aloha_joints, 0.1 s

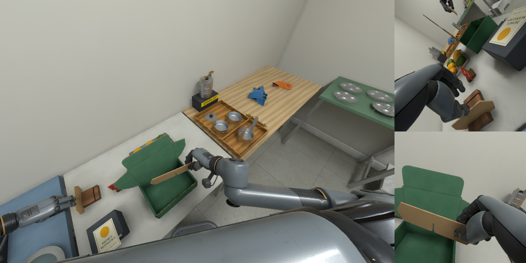R joints 3 60 -60 141 -11 -43 83, 369 -23 245, 7 47 -88, 95 24 21, 0, tips 16 41 123, 24 56 125, 6 55 124, -13 42 56. L joints -25 39 31 90 96 -80 -105, 332 529 117, 34 -5 -94, -42 89 -20, 26, tips 17 -25 123, 25 -68 125, 6 -68 125, -13 -40 67. Torso joints 820. Base. Camera 126 -13 770, 62 -11 -78, -17 -98 0
[-0.429, 0.680, 0.544, 1.570, 1.681, -1.390, -1.839, 0.27, 0.017, -0.025, 0.123, 0.025, -0.068, 0.125, 0.006, -0.068, 0.125, -0.013, -0.040, 0.067, 0.050, 1.045, -1.044, 2.462, -0.190, -0.758, 1.441, 0.00, 0.016, 0.041, 0.123, 0.024, 0.056, 0.125, 0.006, 0.055, 0.124, -0.013, 0.042, 0.056, 0.820, 0.000, 0.000, 0.000]

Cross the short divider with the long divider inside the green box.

[-0.427, 0.681, 0.543, 1.568, 1.681, -1.391, -1.839, 0.27, 0.017, -0.026, 0.123, 0.025, -0.068, 0.125, 0.006, -0.068, 0.125, -0.013, -0.041, 0.066, 0.051, 1.043, -1.043, 2.460, -0.189, -0.756, 1.440, 0.00, 0.019, 0.062, 0.114, 0.023, 0.045, 0.120, 0.006, 0.046, 0.119, -0.013, 0.042, 0.056, 0.820, 0.000, 0.000, 0.000]
